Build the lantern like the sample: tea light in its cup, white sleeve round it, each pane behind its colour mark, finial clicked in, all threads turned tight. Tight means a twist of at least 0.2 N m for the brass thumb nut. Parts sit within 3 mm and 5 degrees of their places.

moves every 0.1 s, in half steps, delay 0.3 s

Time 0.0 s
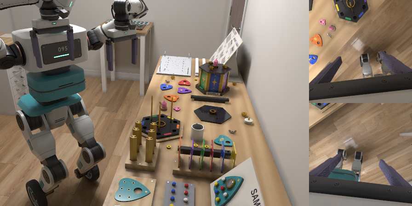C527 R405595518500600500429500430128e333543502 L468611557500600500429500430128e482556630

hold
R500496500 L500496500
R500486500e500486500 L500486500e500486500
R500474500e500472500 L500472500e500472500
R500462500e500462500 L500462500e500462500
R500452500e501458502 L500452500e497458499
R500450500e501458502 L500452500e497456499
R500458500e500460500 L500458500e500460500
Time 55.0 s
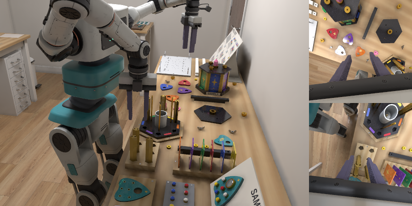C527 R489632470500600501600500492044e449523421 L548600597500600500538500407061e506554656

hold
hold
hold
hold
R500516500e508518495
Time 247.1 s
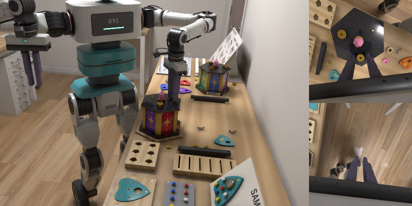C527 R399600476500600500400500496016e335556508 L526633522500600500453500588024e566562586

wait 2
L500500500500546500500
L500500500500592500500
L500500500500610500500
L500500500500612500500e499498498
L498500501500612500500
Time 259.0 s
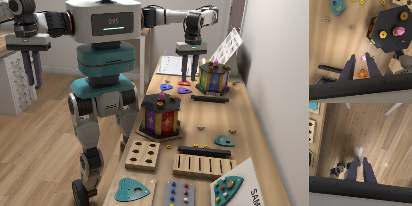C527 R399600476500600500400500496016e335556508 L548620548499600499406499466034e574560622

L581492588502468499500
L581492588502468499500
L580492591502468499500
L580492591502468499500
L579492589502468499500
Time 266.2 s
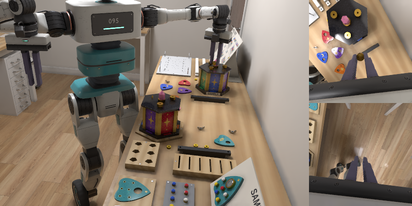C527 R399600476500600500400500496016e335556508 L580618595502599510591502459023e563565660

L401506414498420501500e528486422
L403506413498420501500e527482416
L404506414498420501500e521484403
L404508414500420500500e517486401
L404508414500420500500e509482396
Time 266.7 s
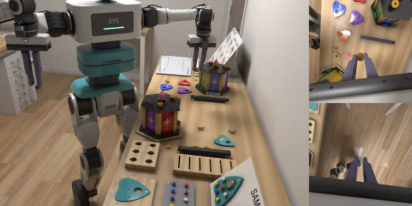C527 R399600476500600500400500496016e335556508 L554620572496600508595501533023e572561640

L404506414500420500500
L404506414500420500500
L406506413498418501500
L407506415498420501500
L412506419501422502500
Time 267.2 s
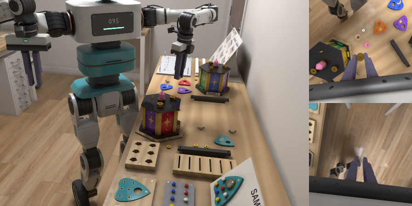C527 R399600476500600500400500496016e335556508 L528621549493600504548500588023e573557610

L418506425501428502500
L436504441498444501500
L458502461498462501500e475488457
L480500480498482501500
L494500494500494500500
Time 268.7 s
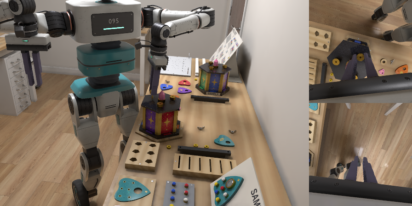C527 R399600476500600500400500496016e335556508 L504629526492600498475500597023e562556580

hold
L500500500
L500502500
L500506500
L500510500
L500512500
L500512500
L500508500
hold
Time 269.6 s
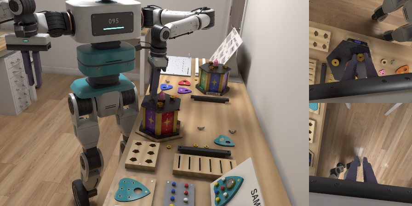C527 R399600476500600500400500496016e335556508 L504631526492600498475499597023e562557580

L500500500
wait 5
L500500500500500500513
hold
hold
hold
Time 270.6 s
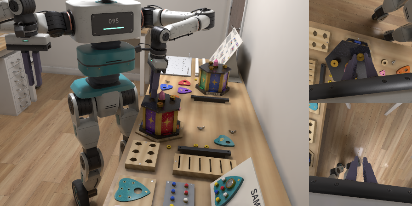C527 R399600476500600500400500496016e335556508 L503632526492600498475500597023e562558580

hold
hold
L500500500502498492500
L500502500504498483500
hold
hold
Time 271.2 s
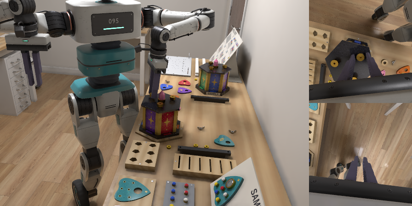C527 R399600476500600500400500496016e335556508 L504632526494600499474500597036e561557579

hold
L500500500500514500500
L497500499502528499478
L497500499500522500500
L500500500500508500500
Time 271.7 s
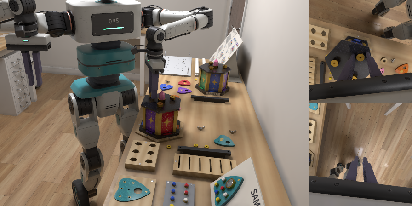C527 R399600476500600500400500496016e335556508 L504632526499600500478500597036e559556576

hold
hold
hold
hold
hold
L500500500500546500500
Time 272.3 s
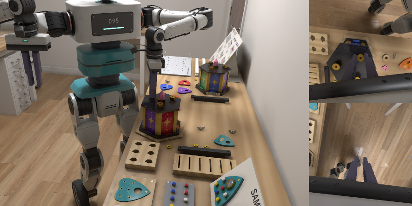C527 R399600476500600500400500496016e335556508 L503632526500600500487500599024e559556576

L500500500500594500500
L500500500500610500500
L500500500500610500500
L500500500500612500500
L500500500500612500500e500498500
L500500500500612500500
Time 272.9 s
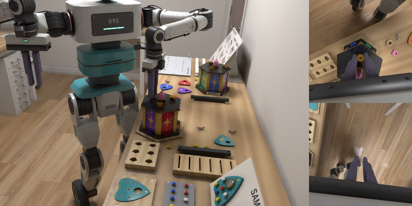C527 R399600476500600500400500496016e335556508 L503632526500600500558500581024e559558575

L500500500500612500500
L500500500498612501500
L500500500498612501500
L500500500500612500500
L500500500500612500500e500500500
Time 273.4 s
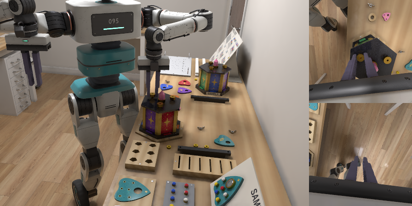C527 R399600476500600500400500496016e335556508 L503632526500600500599500490024e559559576

L500500500500612500500
L502500499500612500500
L500500500500612500500
L500500500500610500500
L500500500500610500500
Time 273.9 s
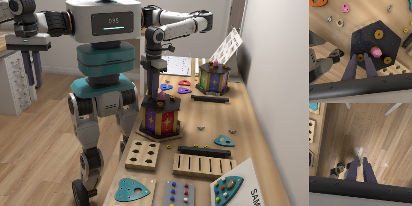C527 R399600476500600500400500496016e335556508 L503632526500600500541500409023e559560576

L500500500500612500500e501494502
L500500500500612500500
L500500500500612500500
L500500500500612500500
L500500500500612500500
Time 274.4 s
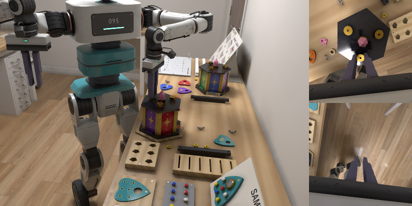C527 R399600476500600500400500496016e335556508 L503632526500600500442500419023e559560576

L500500500500612500500
L500500500500612500500
L500500500500612500500
L500500500500604500511e500496500
L500500500500562500500
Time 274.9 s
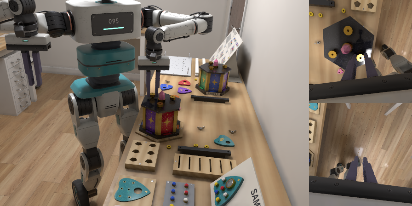C527 R399600476500600500400500496016e335556508 L503632526500600500401500510023e559562576

L500500500500512500500
L500500500500454500500
L500500500500410500500
L500500500500392500500
L500500500500390500500
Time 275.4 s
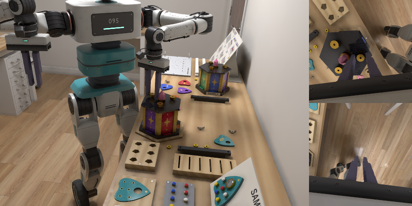C527 R399600476500600500400500496016e335556508 L503632526500600500409500542034e559562576

L500500500500388500500
L500500500500388500500e501492502
L500500500500388500500
L500500500500388500500
L500500500500388500500
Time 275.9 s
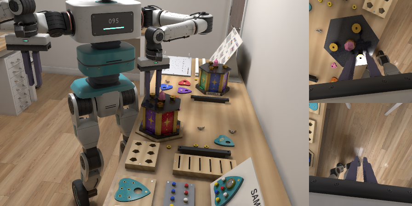C527 R399600476500600500400500496016e335556508 L503632526500600500417500444034e559561576

L500500500500388500500
L500500500500390500500
L500500500500390500500e501492502
L500500500500388500500
L500500500500388500500
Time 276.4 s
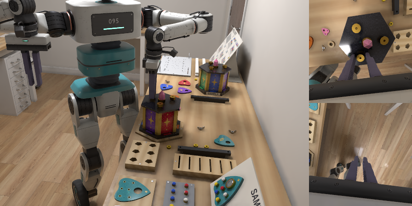C527 R399600476500600500400500496016e335556508 L503632526500600500507500400034e559561575

L500500500500388500500
L500500500500388500500
L500500500500388500500
L500500500500390500500e502490503
L500500500500390500500
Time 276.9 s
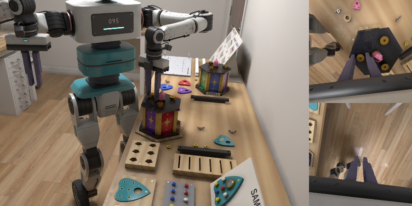C527 R399600476500600500400500496016e335556508 L503632526500600500590500456034e559560575

L500500500500388500500
L500500500500388500500
L500500500500388500500
L500500500502388499500
L500500500502388499500e500490500
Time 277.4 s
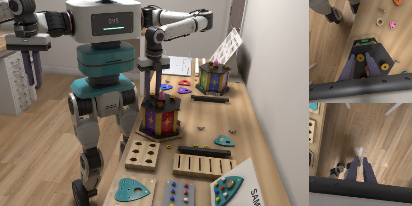C527 R399600476500600500400500496016e335556508 L503632526500600500583500555034e559558576

L500500500500390500500
L500500500500396500480
L500500500500432500500
L500500500500472500500
hold
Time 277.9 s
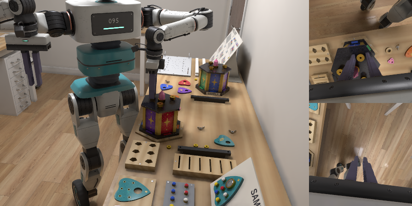C527 R399600476500600500400500496016e335556508 L503632526500600500496500600034e559557576

hold
hold
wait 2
L500500500500546500500
L500500500500594500500
L500500500500610500500
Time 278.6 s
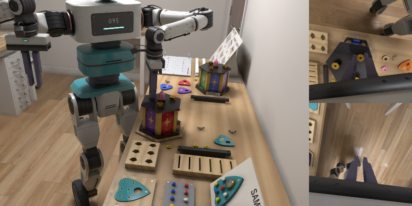C527 R399600476500600500400500496016e335556508 L503632526500600500483500599024e559557576

L500500500500610500500
L500500500500612500500e500498500
L500500500500612500500
L500500500500612500500
L501500502500612500500
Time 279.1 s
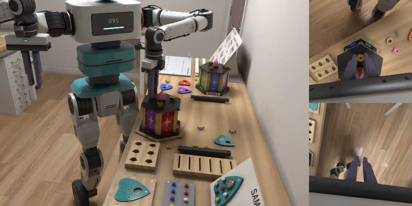C527 R399600476500600500400500496016e335556508 L503632526500600500564500577024e559558576

L501500502500612500500
L501500502500612500500
L501500502500612500500
L501500502500612500500e501498502
L501500502500612500500
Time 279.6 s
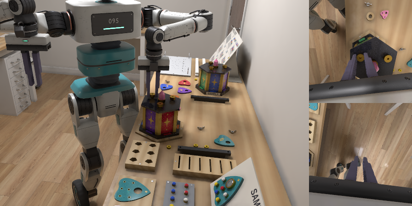C527 R399600476500600500400500496016e335556508 L503633526500600500599500483024e559560575

L501500502500612500500
L503500501500612500500
L503500501500610500500
L503500501500610500500
L502500499500612500500e500496500
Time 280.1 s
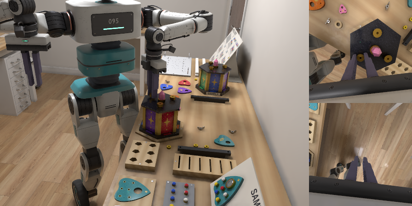C527 R399600476500600500400500496016e335556508 L503633526500600500534500406024e559561576

L502500499500612500500
L502500499500612500500
L502500499500612500500
L502500499500612500500
L502500499498612501500
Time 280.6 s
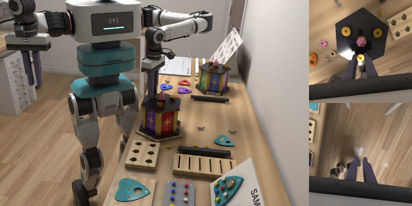C527 R399600476500600500400500496016e335556508 L503633526500600500436500423024e559561576

L500500500498610501500
L500500500500610500500e500496500
L500500500500604500511
L500500500500564500500
L500500500500512500500
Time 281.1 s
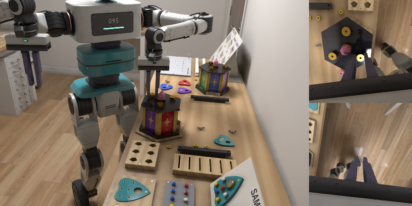C527 R399600476500600500400500496016e335556508 L503633526500600500401500516023e559562576

L500500500500454500500
L500500500500412500500
L500500500500392500500
L500500500500388500500
L500500500500388500500e501492502
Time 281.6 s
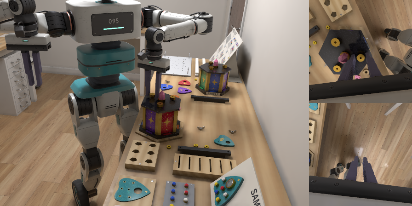C527 R399600476500600500400500496016e335556508 L503633526500600500405500530034e559562576

L500500500500388500500
L500500500500388500500
L500500500500390500500
L500500500500390500500
L500500500500388500500
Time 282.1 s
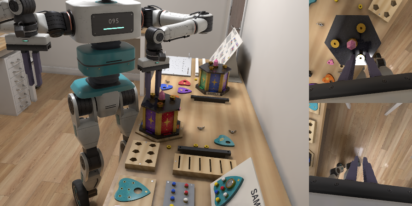C527 R399600476500600500400500496016e335556508 L503633526500600500426500433034e559561576

L500500500500388500500e501492502
L500500500500388500500
L500500500500388500500
L500500500500388500500
L500500500500388500500
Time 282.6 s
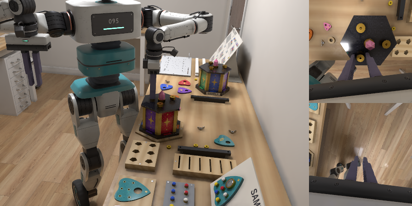C527 R399600476500600500400500496016e335556508 L503633526500600500521500402034e559560576

L500500500500388500500
L500500500500390500500e501494502
L500500500500390500500
L500500500500388500500
L500500500500388500500
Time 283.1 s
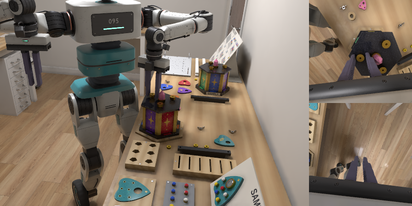C527 R399600476500600500400500496016e335556508 L503633526500600500595500469034e559560576

L500500500500388500500e496490498
L500500500500388500500
L500498500500388500500
L500500500502390499500
L500500500502390499500
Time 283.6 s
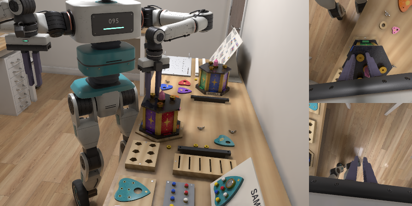C527 R399601476500600500400500496016e335557508 L503633526500600500574500567034e559558576

L500500500500396500480
L500500500500432500500
L500500500500472500500
hold
hold
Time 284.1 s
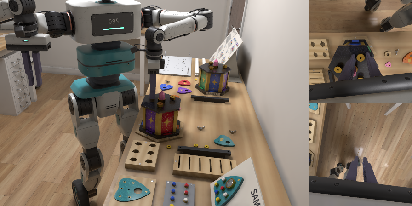C527 R399600476500600500400500496016e335556508 L503633526500600500486500599034e559558576

hold
hold
hold
L500500500500546500500
L500500500500592500500
L500500500500610500500e500496500
